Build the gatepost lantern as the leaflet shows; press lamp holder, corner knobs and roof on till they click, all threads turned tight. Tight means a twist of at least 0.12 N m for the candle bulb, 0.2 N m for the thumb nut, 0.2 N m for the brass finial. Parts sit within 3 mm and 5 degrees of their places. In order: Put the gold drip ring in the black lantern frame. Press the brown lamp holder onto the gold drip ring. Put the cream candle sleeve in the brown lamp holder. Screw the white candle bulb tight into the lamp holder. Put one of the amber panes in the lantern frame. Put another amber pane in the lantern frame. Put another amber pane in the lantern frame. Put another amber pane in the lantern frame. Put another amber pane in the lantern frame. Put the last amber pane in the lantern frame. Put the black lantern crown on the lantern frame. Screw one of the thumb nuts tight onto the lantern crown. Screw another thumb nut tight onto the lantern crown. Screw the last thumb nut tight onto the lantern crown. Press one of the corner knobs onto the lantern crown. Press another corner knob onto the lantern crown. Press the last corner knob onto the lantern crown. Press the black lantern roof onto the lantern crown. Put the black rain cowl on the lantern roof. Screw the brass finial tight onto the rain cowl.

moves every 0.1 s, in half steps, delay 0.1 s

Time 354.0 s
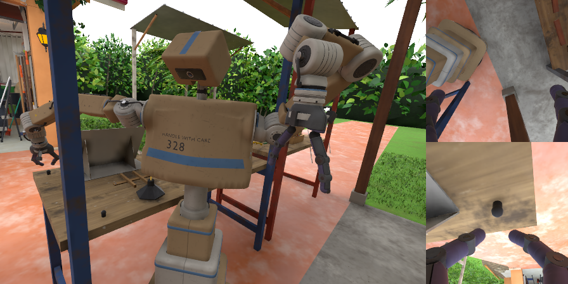C514 R290617509478587545410500456028t500477646i500522646e354529471 L552543358500600500544500410126t500575646i500426647e594475394

R503530503
R501536502501500502500
R501532502
R502526501
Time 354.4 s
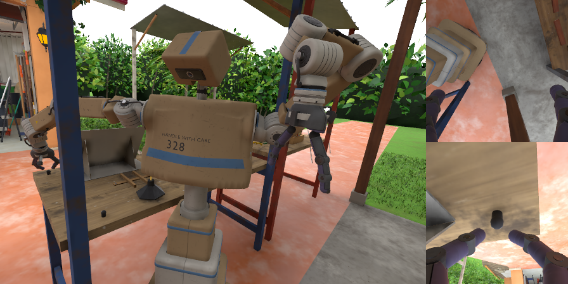C514 R289624509478586545410500456028t500477646i500522646e353533468 L552543358500600500544500410126t500575646i500426647e594475394

R504518501
R504508501
hold
hold
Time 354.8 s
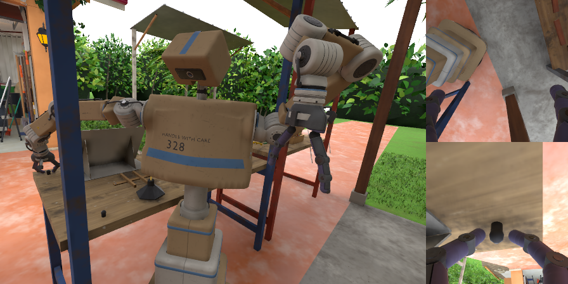C514 R290628509478586545410500456028t500477646i500522646e353536466 L552543358500600500544500410126t500575646i500426647e594475394

R502496501
hold
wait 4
R504496499
hold
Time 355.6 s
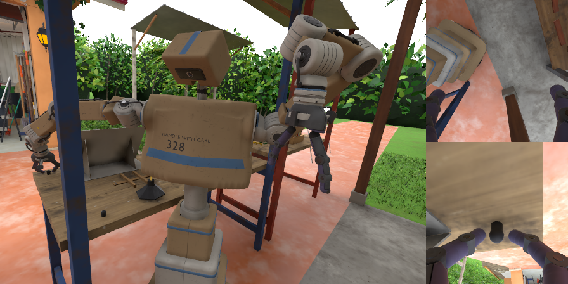C514 R289628509478586545410500456028t500477646i500522646e353536466 L552543358500600500544500410126t500575646i500426647e594475394

hold
hold
Rt500504500i500495500
hold
Rt500504500i500495500
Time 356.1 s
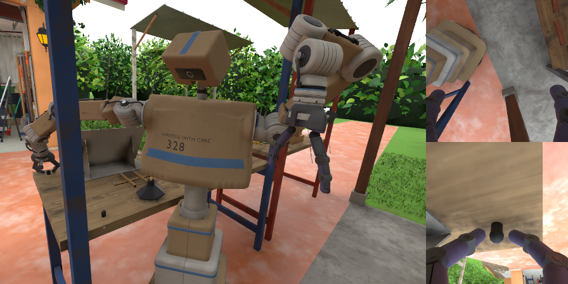C514 R290628509478586545410500456026t500478646i500521646e353536466 L552543358500600500544500410126t500575646i500426647e594475394

Rt500504500i500495500
Rt500504500i500495500
Rt500504500i500495500
R502496501t500501499i500496498
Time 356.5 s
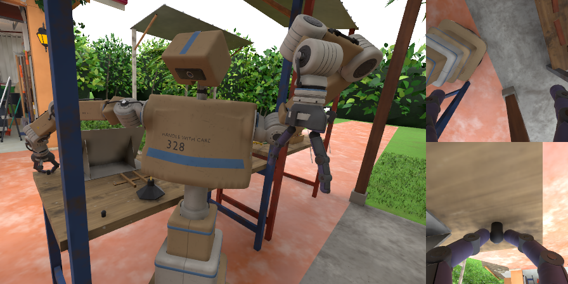C514 R290628509478586545410500456016t500483646i500516647e353536466 L552543358500600500544500410126t500575646i500426647e594475394

Rt500504498i500492496
R502494501
R502492501t500506498i500493498
R504480499
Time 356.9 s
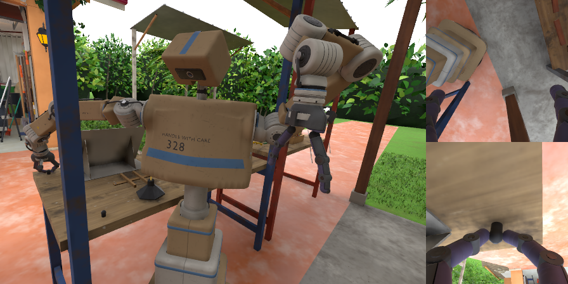C514 R290627509478586545410500456014t500483646i500514646e353536466 L552543358500600500544500410126t500575646i500426647e594475394

R505458497
R512446482
R524444457
R535458427
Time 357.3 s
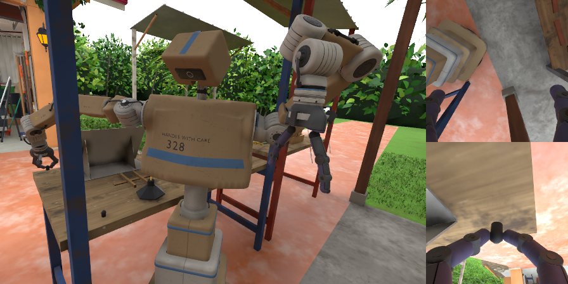C514 R291619506477586545410499456014t500484646i500515646e354530470 L552543358500600500544500410126t500575646i500426647e594475394

R545476404
R560492396e501478496
R575500398499502498500e498490494
R590502410e499494498
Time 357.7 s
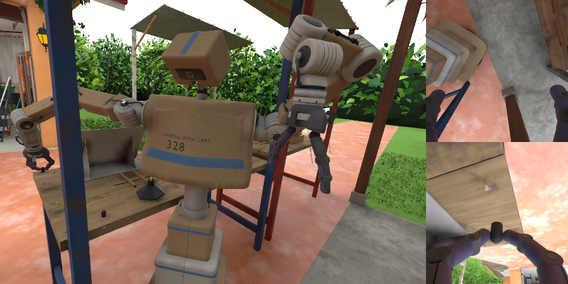C514 R302615486477586545410499456014t500484646i500515646e355522474 L552543358500600500544500410126t500575646i500426647e594475394

R601502426e501486498
R609510441e498482486
R604520454e493490473
R583532468
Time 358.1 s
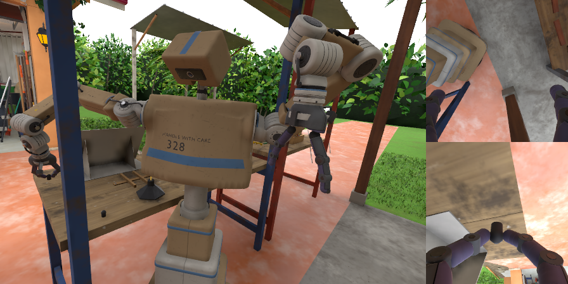C514 R325617470477586545410499456014t500484646i500515646e355518472 L552543358500600500544500410126t500575646i500426647e594475394

R557546481
R533548491
R516540498
R508524500
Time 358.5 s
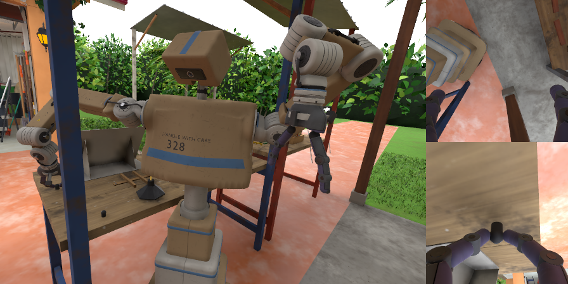C514 R333626467478586545410500456014t500484646i500515646e354523468 L552543358500600500544500410126t500575646i500426647e594475394

hold
hold
hold
hold
Rt500502500i500496499
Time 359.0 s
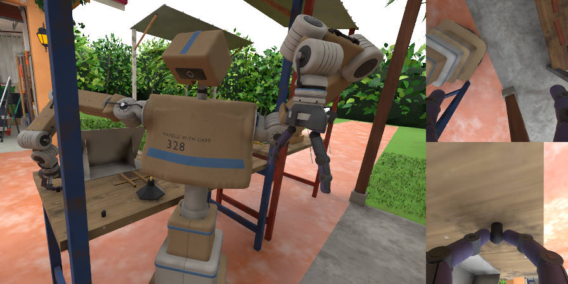C514 R333628467478586545410500456014t500484645i500515646e353524467 L552543358500600500544500410126t500575646i500426647e594475394

Rt500501500i500499500
Rt500498500i500502500
Rt500496500i500504500
Rt500494500i500507500
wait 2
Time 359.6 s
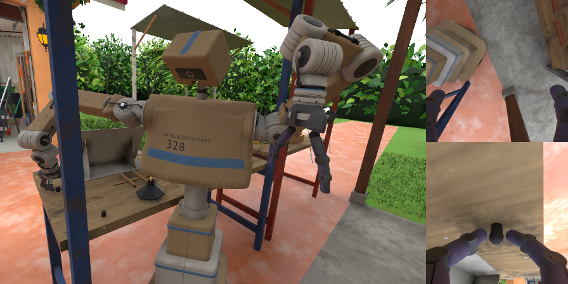C514 R333628467478587545410500457025t500478646i500520647e353525467 L552543358500600500544500410126t500575646i500426647e594475394

hold
R501496504491500496500
R500494506474500488500
R502492508462500481500
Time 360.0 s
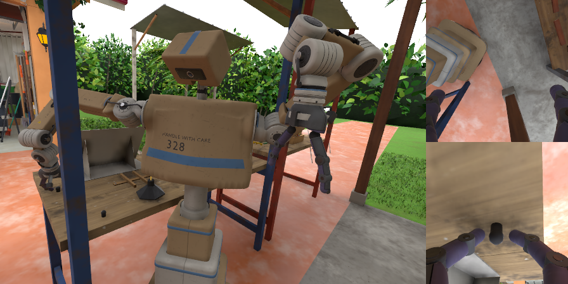C514 R333628467480589541410500457029t500477646i500523647e354523468 L552543358500600500544500410126t500575646i500426647e594475394

R500490506458500480500
R500492506456500481500
R500494506454500481500
R500494506463498485500
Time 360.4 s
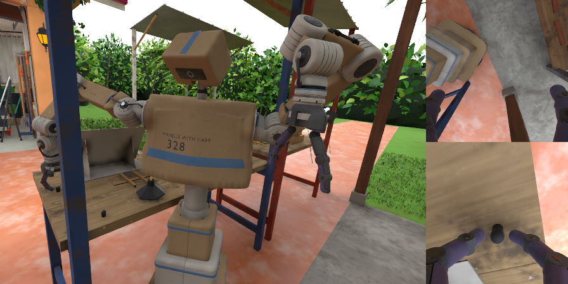C514 R333627468495599512410500457029t500477646i500523647e359512478 L552543358500600500544500410126t500575646i500426647e594475394

R501494504481498492500
hold
R500496500
hold
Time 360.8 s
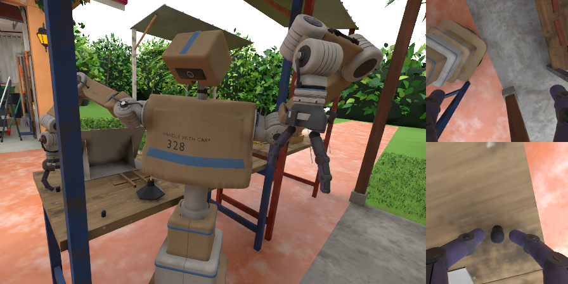C514 R333627468500600500410500456029t500477646i500523647e362510483 L552543358500600500544500410126t500575646i500426647e594475394

hold
R501498504
Rt500505500i500494500
hold
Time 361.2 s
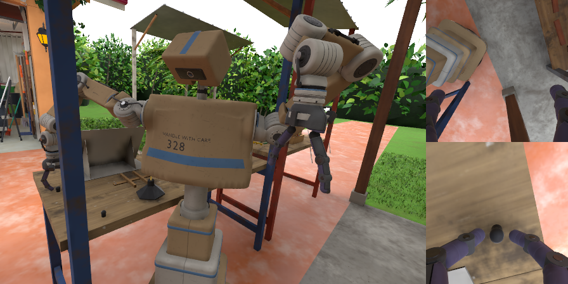C514 R333627468500600500410500456029t500477646i500523647e362511483 L552543358500600500544500410126t500575646i500426647e594475394

Rt500505500i500494500
Rt500504500i500494499
Rt500504500i500494500
Rt500499500i500499500
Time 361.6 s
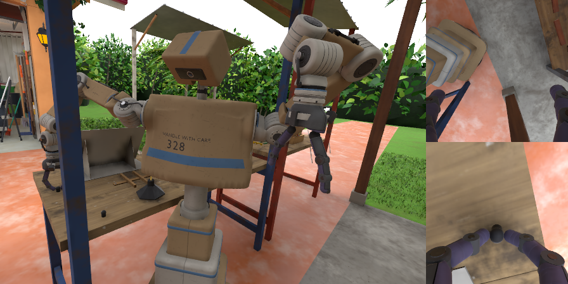C514 R333627468500600500410500456016t500483646i500516647e362511483 L552543358500600500544500410126t500575646i500426647e594475394

Rt500503499i500495498
Rt500505498i500491496
Rt500506498i500492497
R500494500t500506498
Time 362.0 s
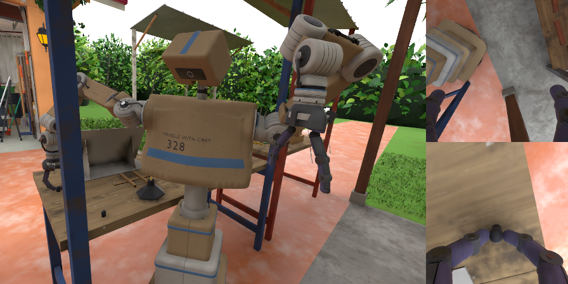C514 R333627468500600500410500456014t500483646i500514646e362511483 L552543358500600500544500410126t500575646i500426647e594475394

R502478499
R502456501
R503426503500492500500
R502398501500478500500
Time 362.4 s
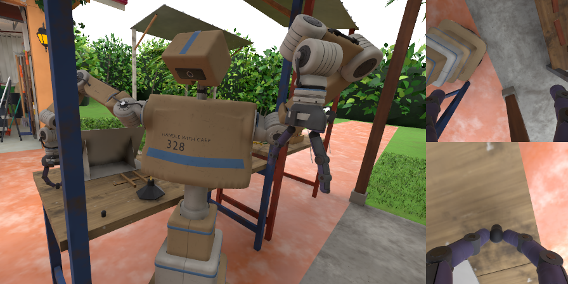C514 R333621468500600500410500456014t500484646i500514646e363508484 L552543358500600500544500410126t500575646i500426647e594475394

R500380500500466500500
R498376499499456498500
R495374495499450498500
R490376492499448498500
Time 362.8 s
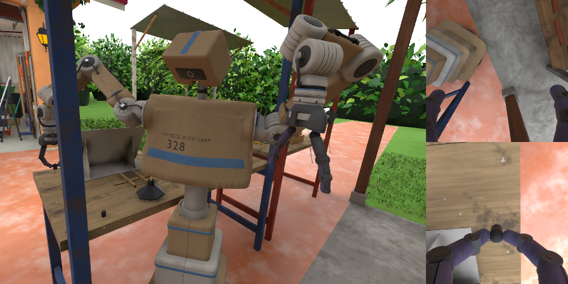C514 R332596468499600500425500433014t500484646i500514646e373492485 L552543358500600500544500410126t500575646i500426647e594475394

R482374488499448498500
R475378484499450498500
R470386479500452500500
R465402476500456500500
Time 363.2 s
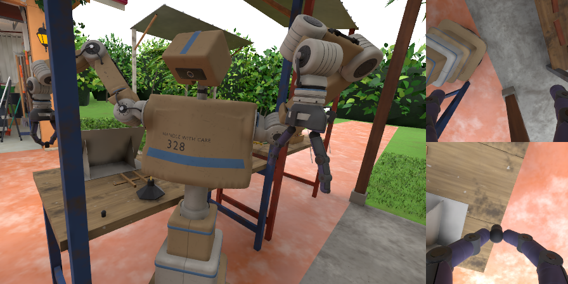C514 R328570465500600500455500411014t500484646i500514646e381478478 L552543358500600500544500410126t500575646i500426647e594475394

R460418475500460500500e488492447
R462440475499468498500e476506457
R468460479499476498500
R473476482500484500500
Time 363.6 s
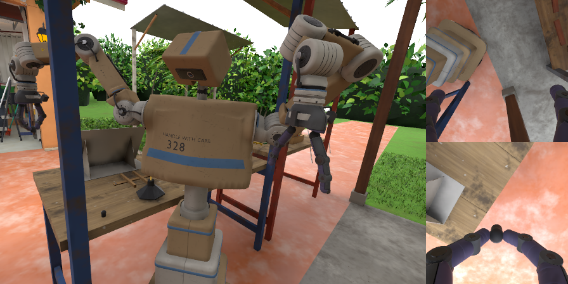C514 R319554459500600500481500402014t500484646i500514646e380475467 L552543358500600500544500410126t500575646i500426647e594475394

R483488490500490500500
R495494497
hold
hold
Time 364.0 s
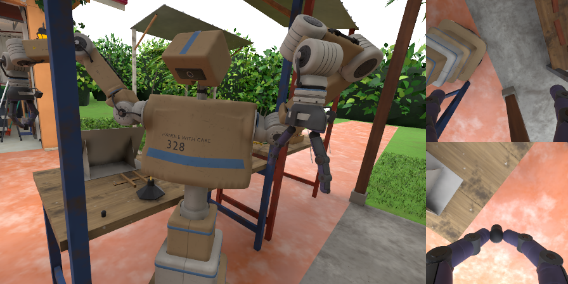C514 R316553456500600501487501401014t500484646i500514646e377476461 L552543358500600500544500410126t500575646i500426647e594475394

hold
hold
B498501495
B494502485
B490504474
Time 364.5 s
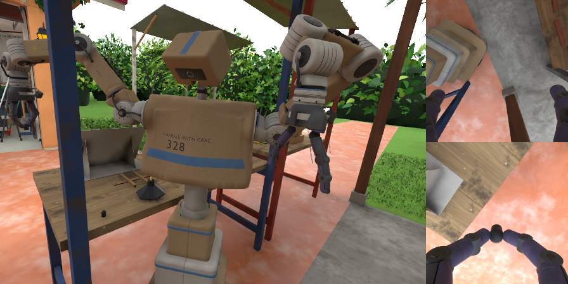C514 R316553457500600500486501401014t500484646i500514646e378476462 L552543358500600500543500410126t500575646i500426647e594475394

B487505464
B483507454
B479509446
B476510438
